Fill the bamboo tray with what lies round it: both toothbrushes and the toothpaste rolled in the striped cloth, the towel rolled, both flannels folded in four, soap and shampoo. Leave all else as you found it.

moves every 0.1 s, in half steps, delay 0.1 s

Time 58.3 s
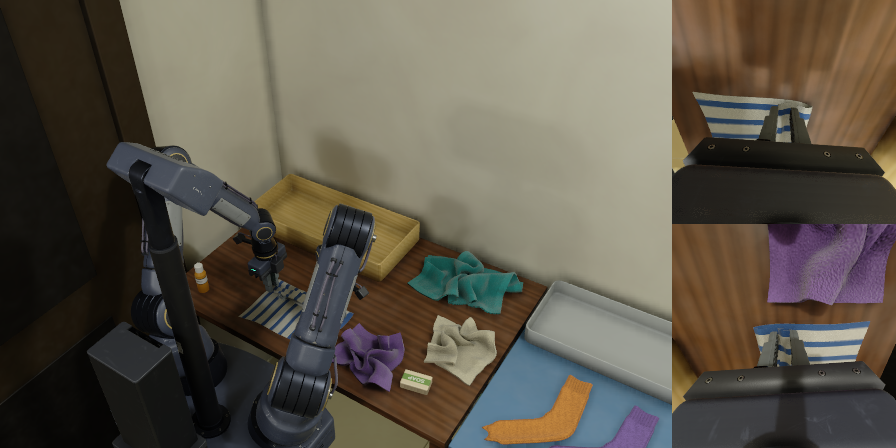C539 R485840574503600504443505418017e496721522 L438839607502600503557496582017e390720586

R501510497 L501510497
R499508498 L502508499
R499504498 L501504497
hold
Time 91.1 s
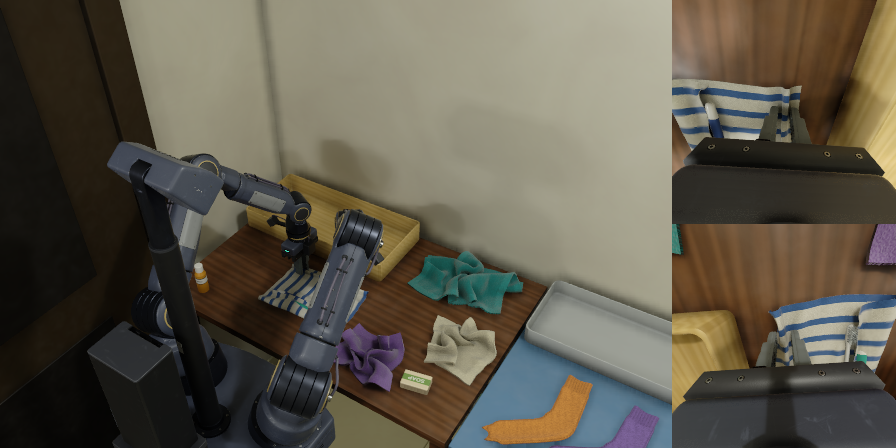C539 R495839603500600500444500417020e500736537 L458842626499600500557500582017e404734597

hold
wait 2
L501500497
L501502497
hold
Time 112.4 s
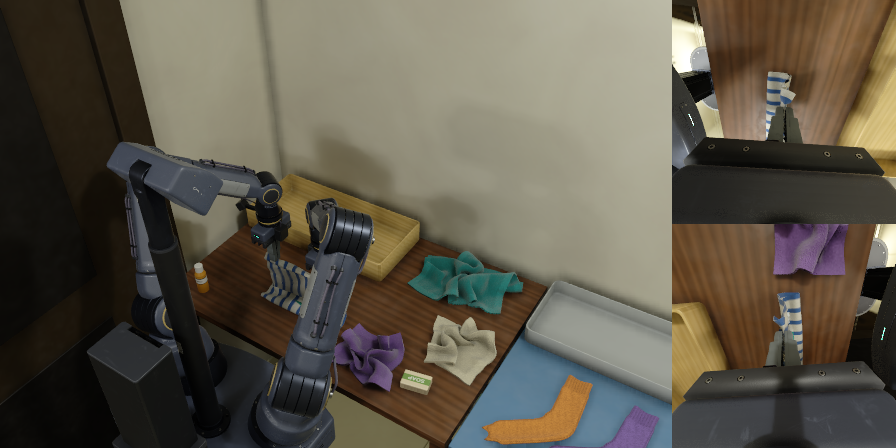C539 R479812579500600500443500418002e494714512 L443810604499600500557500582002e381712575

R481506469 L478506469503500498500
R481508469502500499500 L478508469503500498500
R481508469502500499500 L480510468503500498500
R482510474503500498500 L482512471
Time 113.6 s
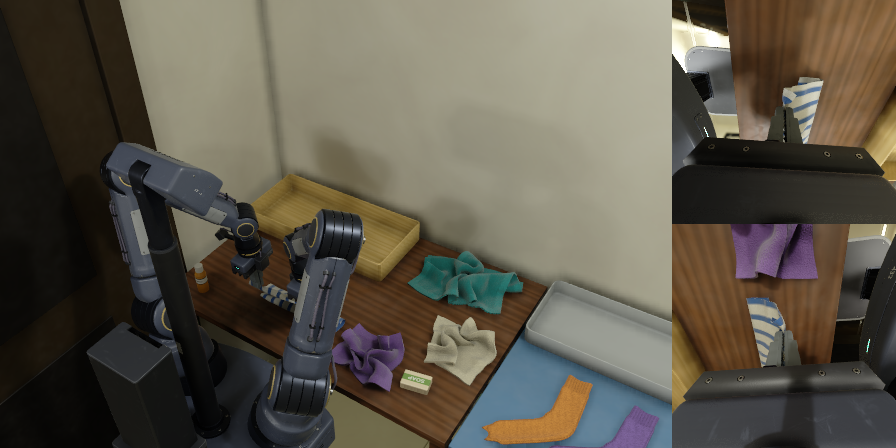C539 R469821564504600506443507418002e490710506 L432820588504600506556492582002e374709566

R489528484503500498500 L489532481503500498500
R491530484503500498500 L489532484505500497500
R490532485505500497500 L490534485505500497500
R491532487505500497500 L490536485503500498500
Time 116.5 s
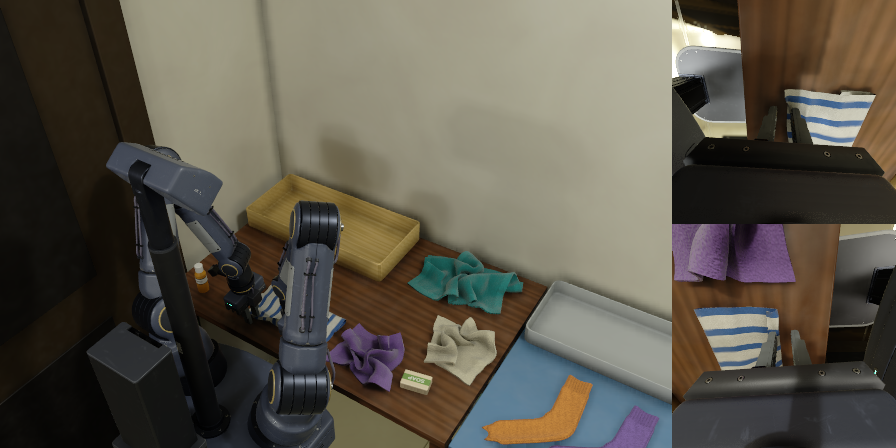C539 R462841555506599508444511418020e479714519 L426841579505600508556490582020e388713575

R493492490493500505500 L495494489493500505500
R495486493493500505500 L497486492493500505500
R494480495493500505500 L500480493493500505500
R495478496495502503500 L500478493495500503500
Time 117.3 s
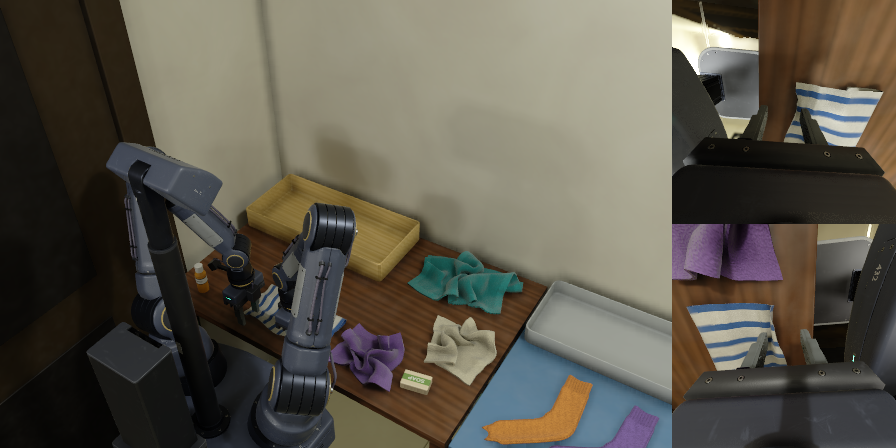C539 R460835553501600500443500418054e487714516 L425836576500600500557500582054e382712574

R513486530 L529486521
R519486538 L535488529
R522488543 L541488535
R522490543 L541488535
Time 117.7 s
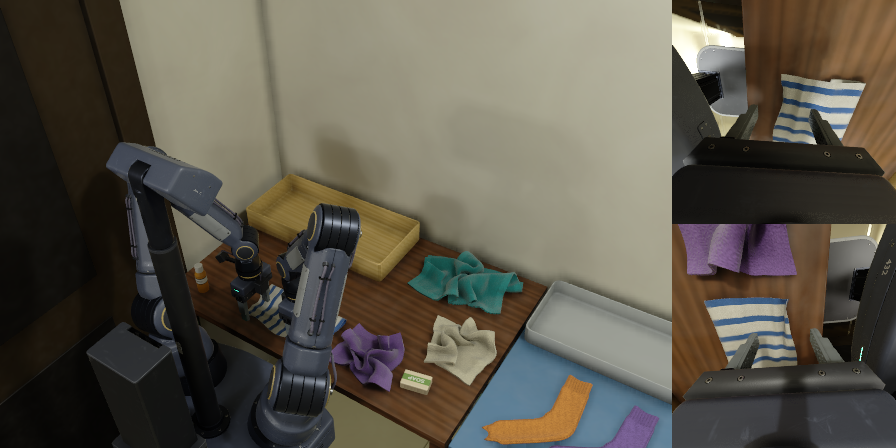C539 R463833559500600499443500418074e489715516 L431833580499600500557500582074e383713575

R519490538 L537490533
R516492530 L530492526
R513494523 L523494518
R507496514 L512496511
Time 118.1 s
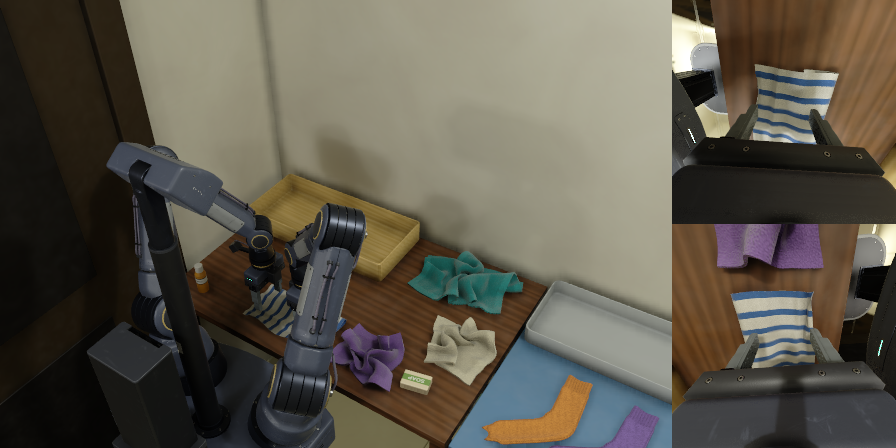C539 R467831568500600499443500418074e491717518 L438831588499600500557501582074e386715579

L505498504
hold
hold
R503500501503500501494 L503500501502500499494
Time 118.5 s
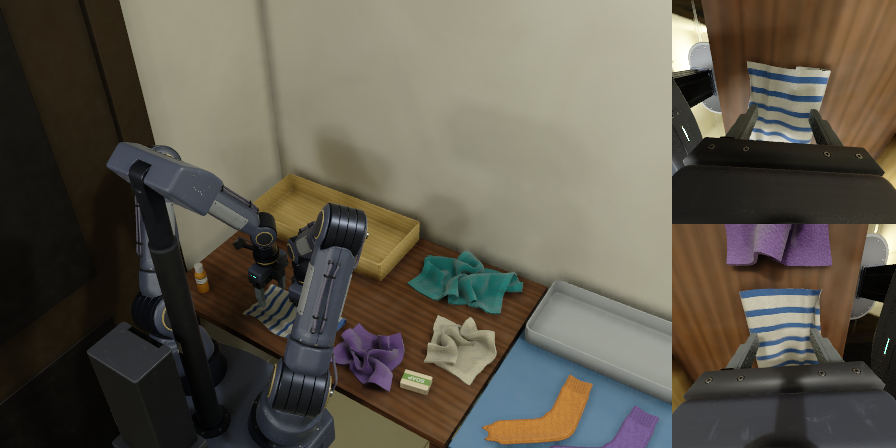C539 R468830570500600499443500418074e492717519 L440831589499600500557500582074e387715579

R505502507 L507502507
R509506513500500500500 L512504511
R513508518 L516506516
R515510521 L517508517
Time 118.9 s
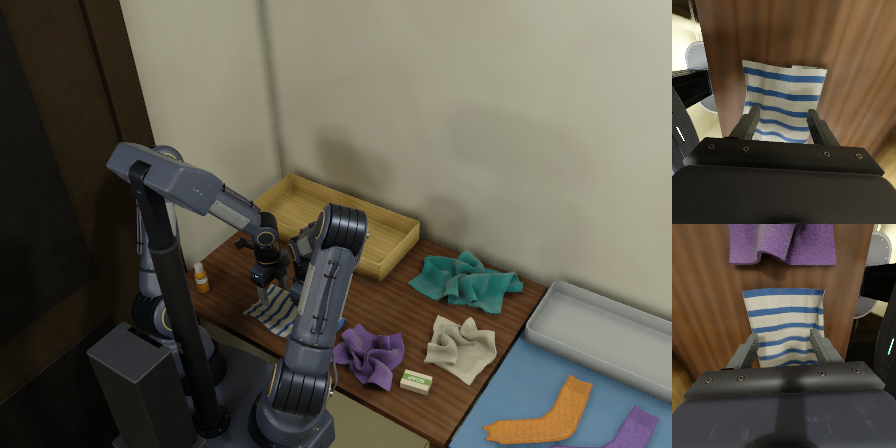C539 R469831571500600500443500418070e492718520 L442831591500600501557500583068e389716580

R512510521 L518510519
R511512519 L516512516
R509512513 L511512509
R505514507 L506514505
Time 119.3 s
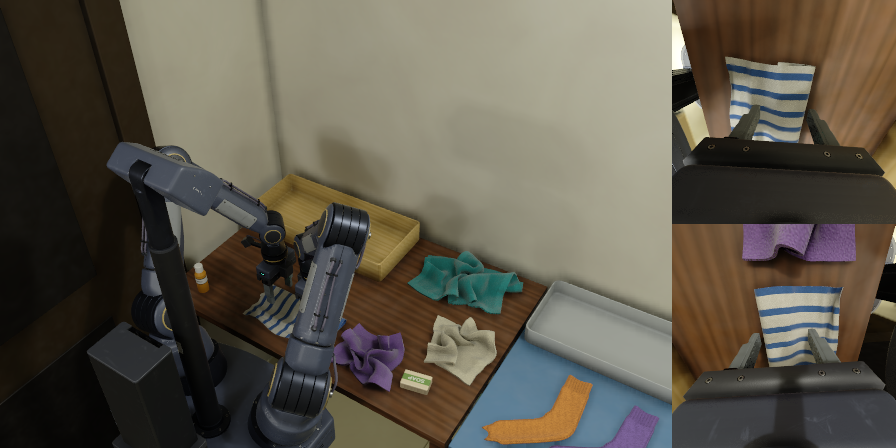C539 R472834576500600500443500418068e493721524 L445834595500600500557500582068e392718583

R501516502503500501500 L504516502
R501520502 L502520499
R500522500 L502520499
R500522500 L502520499
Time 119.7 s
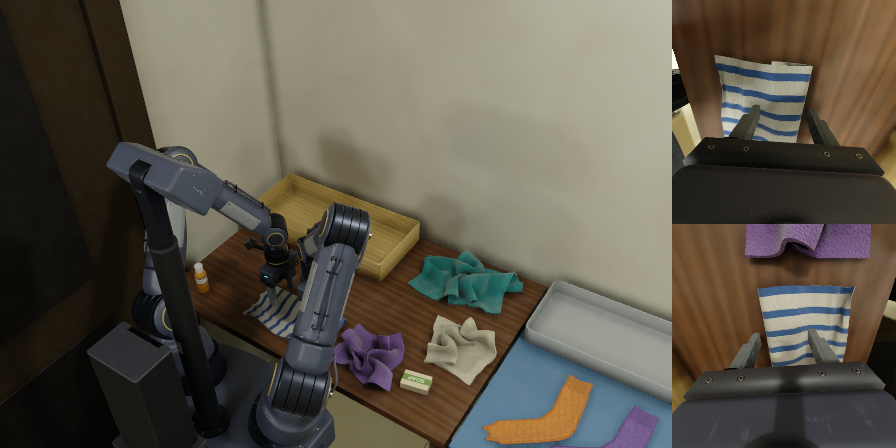C539 R472837577500600501443501418068e493723526 L446837596500600500556500583068e395720586

R500520500 L502520499
R500516500 L502514499
R500510500 L499510498
R499502498500500500500 L499504498
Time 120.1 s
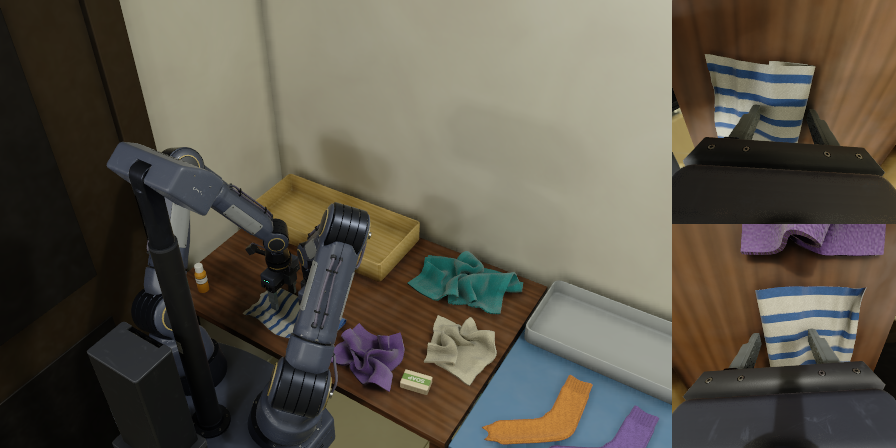C539 R472842578500600501443501418068e493725529 L447841596500600500556500583068e397722587

hold
hold
hold
R499500498500500500497 L499498498499502498497
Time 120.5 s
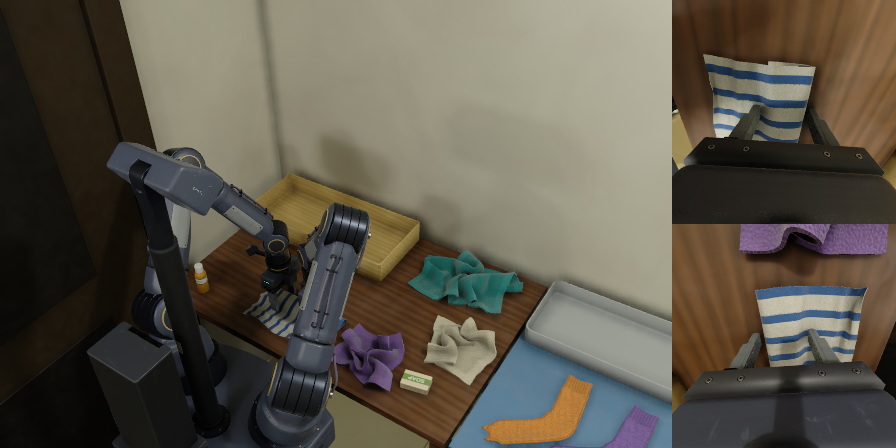C539 R472842578500600501443500418068e493725529 L447842596500600500556500583068e398722588

hold
hold
L501500497500498500497
R501498497500500500497
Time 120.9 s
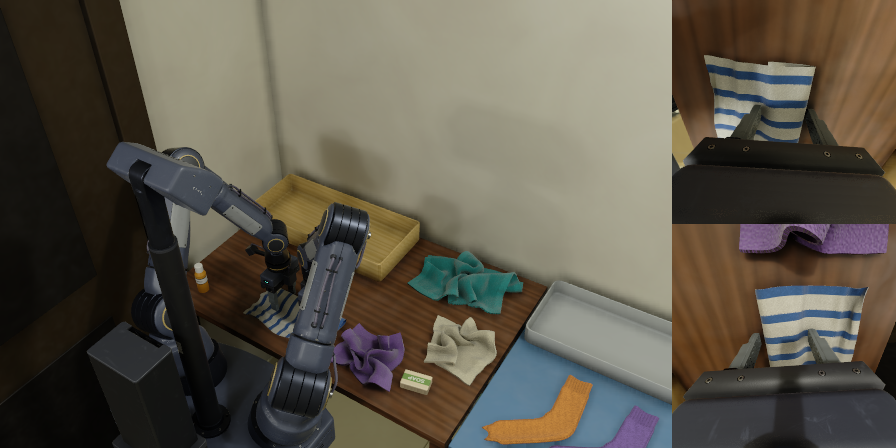C539 R472842578500600500443500418065e493725529 L447842596501600500557500582065e397723588

L500498500500500500497
R501498497500500500497 L500498500
L499498498502500499497
R499500498500500500497
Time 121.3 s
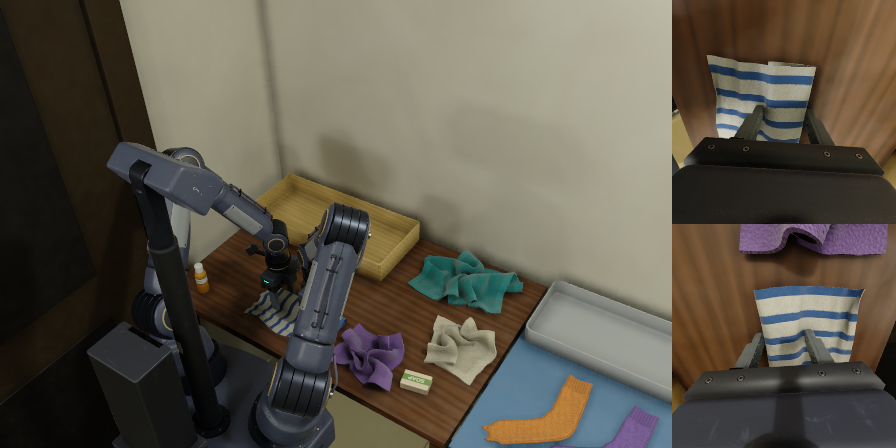C539 R472842578500600500443500418059e493725529 L447842596501600500557500582059e397723588

L501498497501500502497
R500498500500500500497
L501500497500500500497
R499498498500500500497
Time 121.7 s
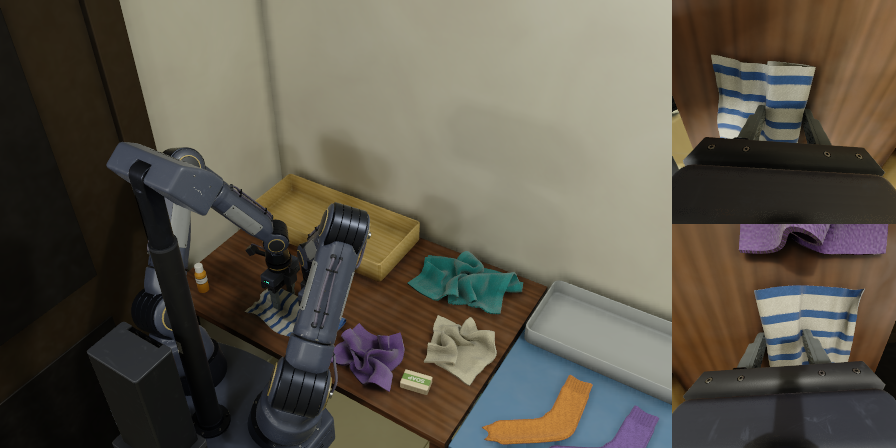C539 R472842578500600500443500418053e493725529 L447842596500600500557500582053e398722588

R499500498 L499498498500500500497
R501500497500500500497
L499498498500500500497
R501498497502500499497
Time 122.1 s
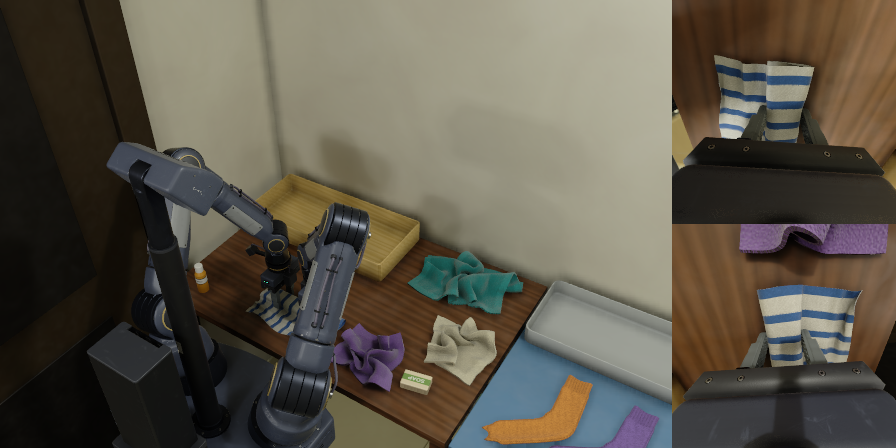C539 R472842578500600500443500418047e493725529 L447842596500600500557500582047e398722588

L499500498500500500497
R499500498500500500497
hold
hold
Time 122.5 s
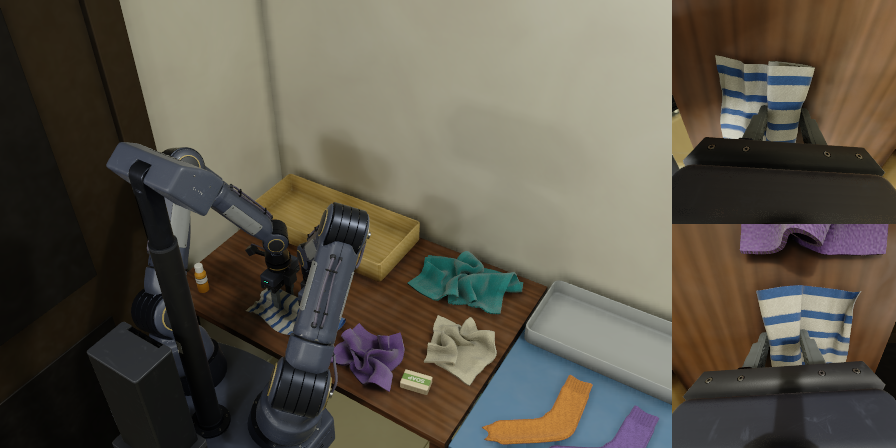C539 R472842578500600501443501418044e493725529 L447842596500600500557500582045e397722588

hold
hold
hold
hold
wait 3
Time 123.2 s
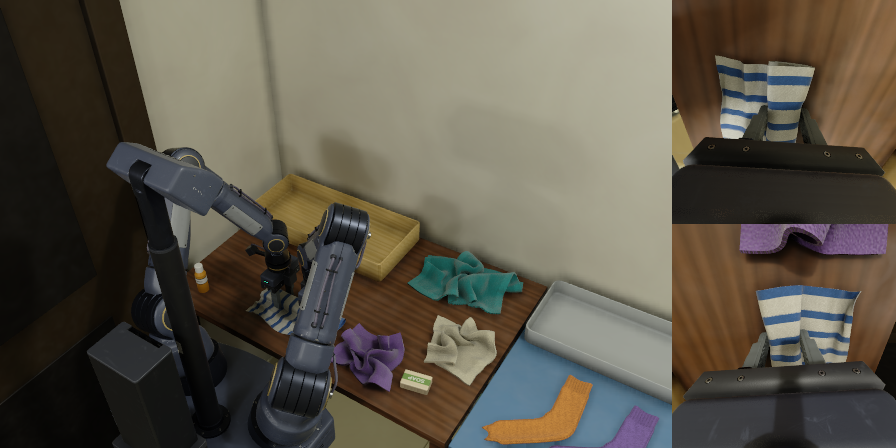C539 R472842578500600500443500418044e493725529 L447842596500600500557500582045e398723588

hold
hold
hold
hold
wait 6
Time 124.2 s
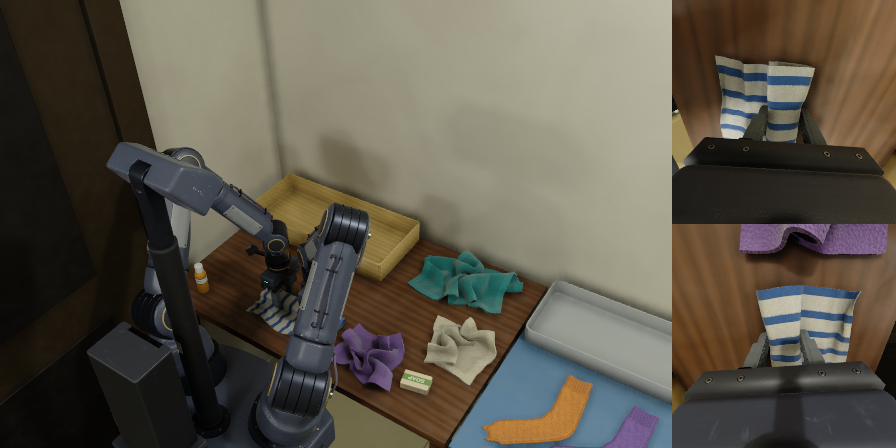C539 R472842578500600500443500418044e493725529 L447842596500600500557500582044e398723588

hold
hold
hold
hold
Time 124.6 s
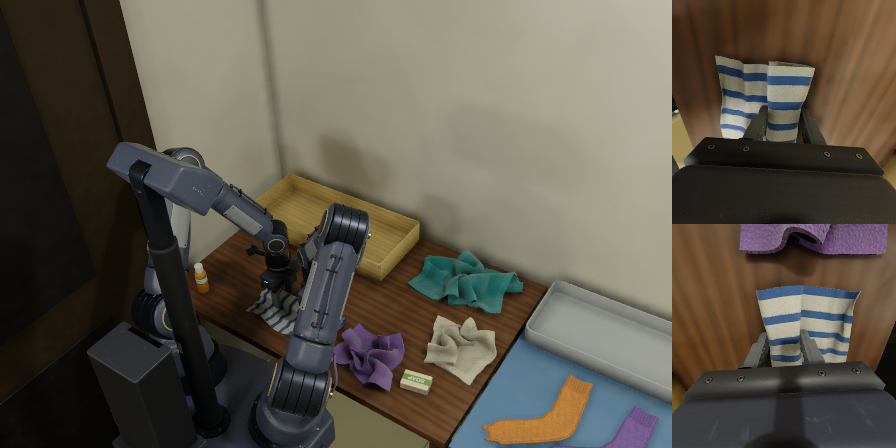C539 R472842578500600500443500418044e493725529 L447842596500600500557500582044e398723588

hold
hold
hold
hold
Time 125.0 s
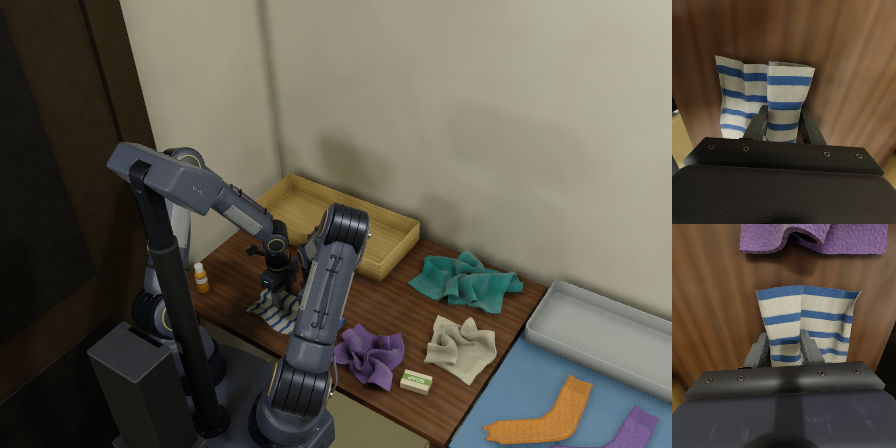C539 R472842578500600500443500418044e493725529 L447842596500600500557500582044e398723588

hold
hold
R500496500 L500494500
R502490499 L500490500
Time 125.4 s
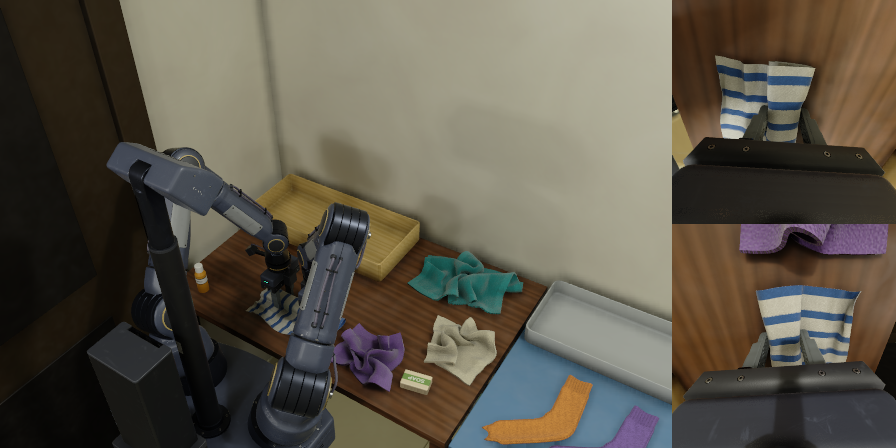C539 R472842578500600500443500418044e493725529 L447842596500600500557500582044e398722588

R502484499 L500484500
R502478499 L499478498
R500472500 L500474500
R501470502 L501470502
